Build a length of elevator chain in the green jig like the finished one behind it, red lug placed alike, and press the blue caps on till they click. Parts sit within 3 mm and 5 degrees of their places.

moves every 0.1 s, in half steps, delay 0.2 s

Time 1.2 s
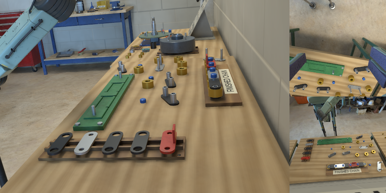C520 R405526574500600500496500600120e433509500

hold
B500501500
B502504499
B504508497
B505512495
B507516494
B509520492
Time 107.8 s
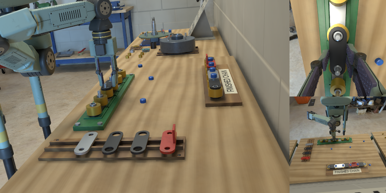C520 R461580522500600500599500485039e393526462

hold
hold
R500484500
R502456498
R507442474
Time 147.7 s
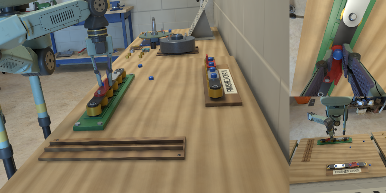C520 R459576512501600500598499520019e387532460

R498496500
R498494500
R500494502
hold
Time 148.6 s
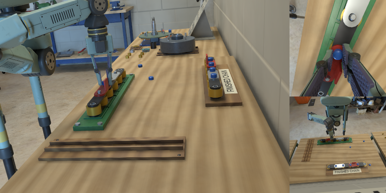C520 R459575512500600500598500520019e387532460

hold
hold
R500500500
hold
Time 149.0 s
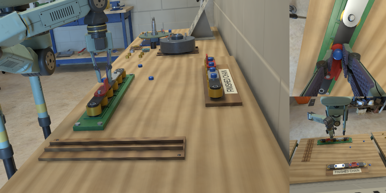C520 R459573512500600500598500520019e388531461

R500506500
R500512500
R500516500
R500514500
R500510500
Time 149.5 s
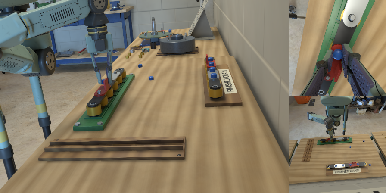C520 R459575513500600500598500520019e388532460

hold
hold
hold
R498500500500500500510
R498500500500500500507
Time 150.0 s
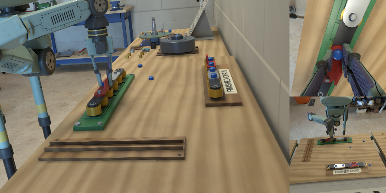C520 R459576512500600500598500520019e388532460

R500500500
hold
R500492500
R500478500
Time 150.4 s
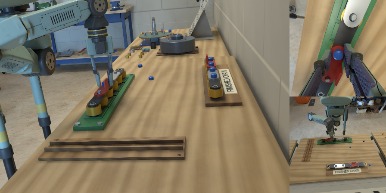C520 R459576512500600500598500520026e387533460

R500474500
hold
hold
R500500500
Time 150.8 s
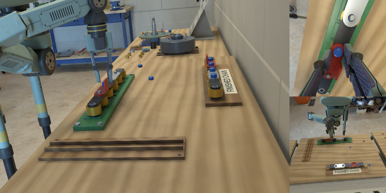C520 R459572513500600500598500520026e388531461

hold
R500500500500500500474
hold
hold
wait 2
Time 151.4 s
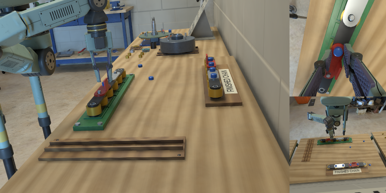C520 R459572512500600500598500520022e388531461

hold
hold
hold
R500506500
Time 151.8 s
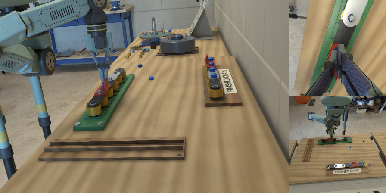C520 R459572513500600500598500520000e388531461

R500516500
R502524498
R500528498
R500534500
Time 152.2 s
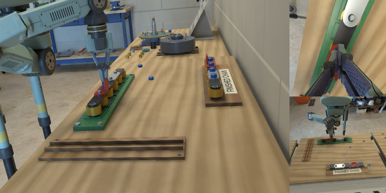C520 R459574513500600500598500520000e388532460

R500532500
R500526500
R504502499500500500500
hold
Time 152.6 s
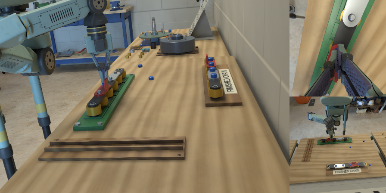C520 R459574512501600500598499520000e388532460

hold
R498504500
hold
R498504500500500502521
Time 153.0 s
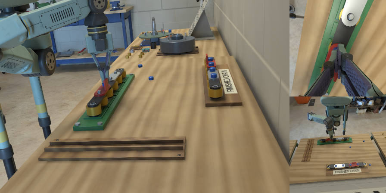C520 R460574512501600500598499520000e388532460

hold
hold
hold
hold
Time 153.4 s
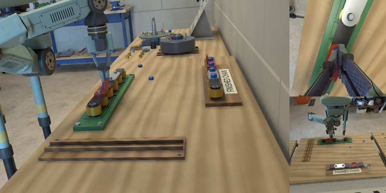C520 R459574512501600500598499520008e388532460

hold
R498506500
R496512501500500502500
R496514501
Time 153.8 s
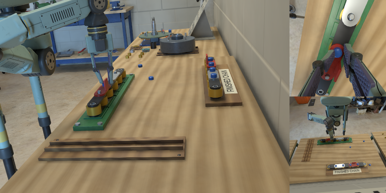C520 R459574512501600500598499520025e388532460

R498514502
hold
R500510502
hold
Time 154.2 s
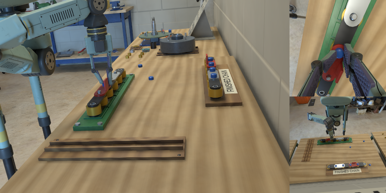C520 R458575512500600499598500520025e388532460

R500508502502500502490
R500508502502500502490
R500508502502500500490
hold
R500510502500500500490
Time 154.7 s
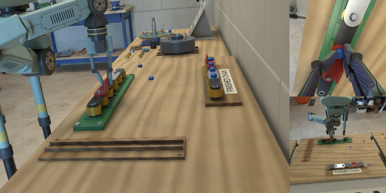C520 R459575512499600500598501520025e388533460

R498512502500500502490
R498514500500500502490
R496514501500500502491
R496514501500500502493
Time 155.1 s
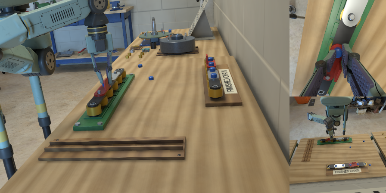C520 R459574512500600500598500519016e388532460

R494514501500500502495
hold
R496514501500500502494
hold
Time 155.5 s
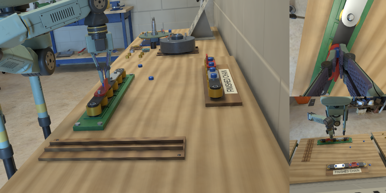C520 R459574512501600500598499519003e388532460

R498508500
R498500500
R498494500
R498492500
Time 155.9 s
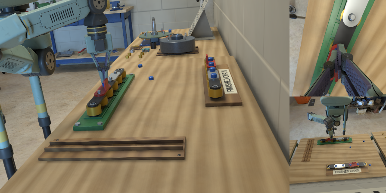C520 R459574512500600500598500519000e387532460

hold
hold
hold
hold
